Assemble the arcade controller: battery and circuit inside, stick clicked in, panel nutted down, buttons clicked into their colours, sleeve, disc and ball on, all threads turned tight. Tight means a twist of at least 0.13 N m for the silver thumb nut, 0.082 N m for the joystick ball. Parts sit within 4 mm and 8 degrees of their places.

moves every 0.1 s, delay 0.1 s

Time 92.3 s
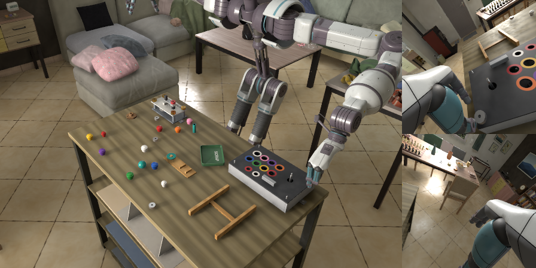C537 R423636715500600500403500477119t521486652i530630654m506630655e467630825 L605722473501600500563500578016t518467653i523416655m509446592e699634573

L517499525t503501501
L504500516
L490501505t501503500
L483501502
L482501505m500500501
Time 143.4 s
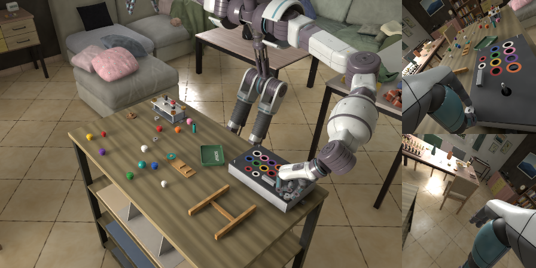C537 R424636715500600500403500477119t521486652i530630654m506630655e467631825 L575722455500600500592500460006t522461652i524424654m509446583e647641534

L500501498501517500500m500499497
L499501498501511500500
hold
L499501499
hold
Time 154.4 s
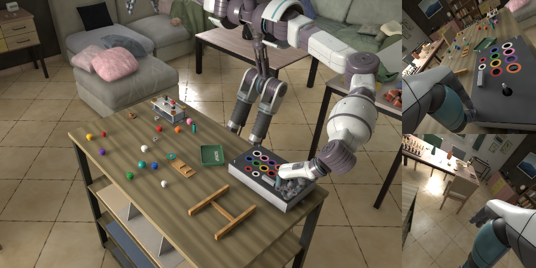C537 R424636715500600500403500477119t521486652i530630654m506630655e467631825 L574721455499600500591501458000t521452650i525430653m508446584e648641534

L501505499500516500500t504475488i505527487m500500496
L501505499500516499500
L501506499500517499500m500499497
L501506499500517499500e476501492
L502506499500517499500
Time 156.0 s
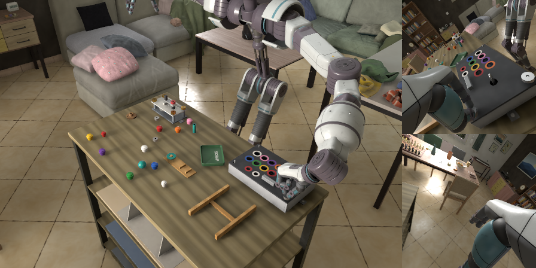C537 R424636715500600500403500477119t521486652i530630654m506630655e466631825 L574721455499600502564502423000t522452650i526431653m508444579e631644529

hold
Lt503475490
L501502500499500499500t502479492i503522490m500500501
L502504500t500495499i500507497m500501506
L502505500t499512502i498491501m500499509
L503505500500500499500t499517503i496485502m500501511
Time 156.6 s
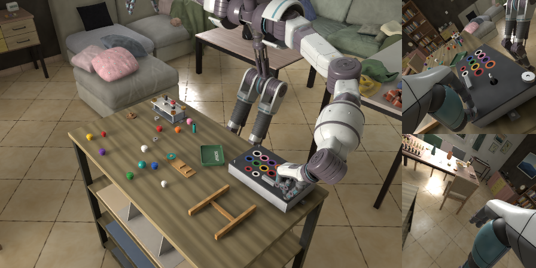C537 R424636715500600500403500477119t521486652i530630654m506630655e467631825 L574721455499600501564501423000t522452651i526430653m508445584e632643529

Lt500519503i496482503m500501509
L502505498t500521503i496489501m500501505
Lt500521503i498497500
Lt500506501i500501500
Lt500497500i500502500
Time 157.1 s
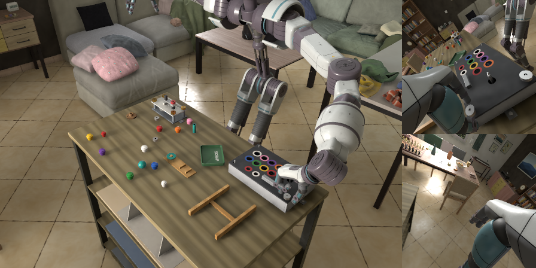C537 R424636715500600500403500477119t521486652i530630654m506630655e466631825 L575722454500600501564501423025t521475654i522414655m509446593e631644529

Lt500494500
Lt500495499
hold
hold
hold
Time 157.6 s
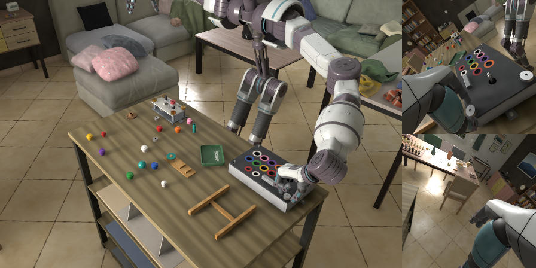C537 R424636715500600500403500477119t521486652i530630654m506630655e467631825 L575722455500600501564501423018t521469653i523415655m509446593e631644529

L500500500
L500499500500499500500
L500499501500494500500
L500500500500487500500
L501501500500473500500
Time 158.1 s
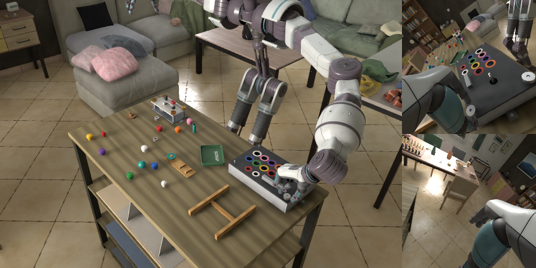C537 R423636715500600500403500477119t521486652i530630654m506630655e466631825 L574722455500600501570500429018t521469653i523415655m509446593e634644529

L501500500500461500500
L502499501500455500500
L501498502500455501500
L500499502499458501500
L500499501499462501500
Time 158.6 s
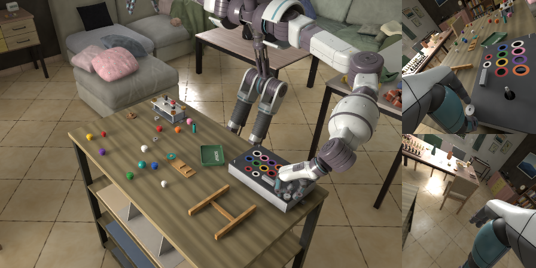C537 R424636715500600500403500477119t521486652i530630654m506630655e467631825 L575722455502600502599499485018t521469653i523415655m509446593e654641536

L499500501499466501500
L500500500500468501500
L500501500500469501500
L500500500499470501500
L500500501499471500500
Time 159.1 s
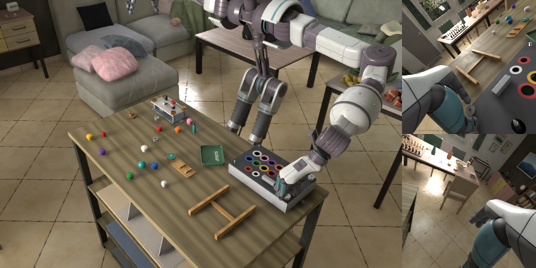C537 R424636715500600500403500477119t521486652i530630654m506630655e466631825 L575722455501600502589499546018t521469653i523415655m509446593e670637546

L499499501499473500500
L499500500499482500500
hold
hold
hold
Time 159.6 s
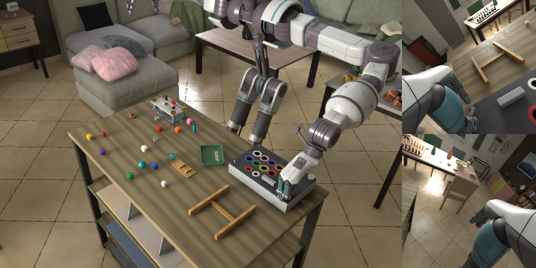C537 R424636715500600500403500477119t521486652i530630654m506630655e466631825 L574722455500600501574499567018t521469653i523415655m509446593e673636548

hold
Lt500498500i501504500
L500501500499500501500t500497500i501506500
Lt500496500i501506500
L501501500500501500500t500496500i500506500
Lt500496500i500506500
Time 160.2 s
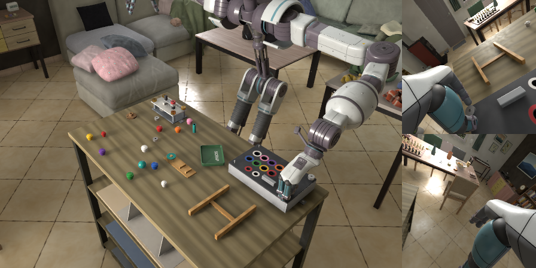C537 R424636715500600500403500477119t521486652i530630654m506630655e466631825 L574722455499600500575500567012t522465653i524421655m509446593e673636548

L500500500500501500500t500497500i500501499
L500501500500501500500t500501500i501503499
L501501500500503500500t501487496i503516495m500500498
L500500500500506500500t503473491i505530489m500501496
L501500500500510500500t504464486i507538483
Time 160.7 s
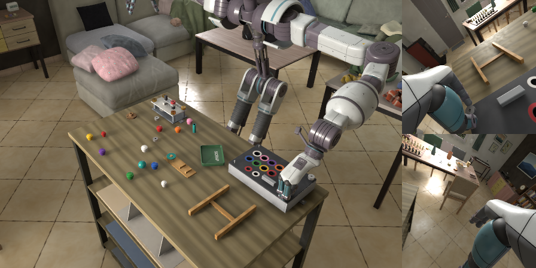C537 R424636715500600500403500477119t521486652i530630654m506630655e467631825 L574722455500600500576500565008t522463653i524423655m509446592e673636548

L501500500500513500500m500500496
L501500500500516500500m500500496
L501500500500517500500m500500496
L501501500500518500500m500500496
L501501500500518500500
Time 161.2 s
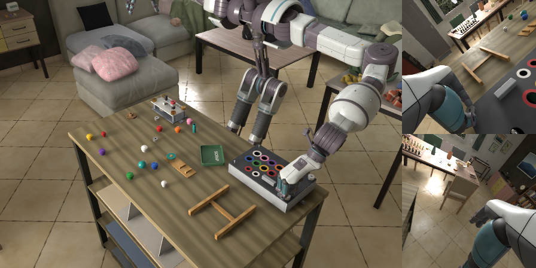C537 R424636715500600500403500477119t521486652i530630654m506630655e467631825 L574722455500600500590500543005t522461652i524424655m509446585e670637545

L501500500500518500500m500500496
L501500500500518500500
L501500500500517500500m500500497
L501501500500511500500t504470488i507534485m500499497
Lt504466486i507537482
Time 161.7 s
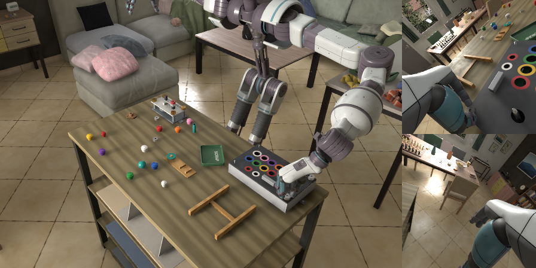C537 R424636715500600500403500477119t521486652i530630654m506630655e467631825 L574722455500600500599500514005t522461652i524424655m509446581e665639542

Li507537483m500498498
hold
hold
L501500500t502483494i503520493
Lt501500500i500501500m500501501
Lt500501500i500499500
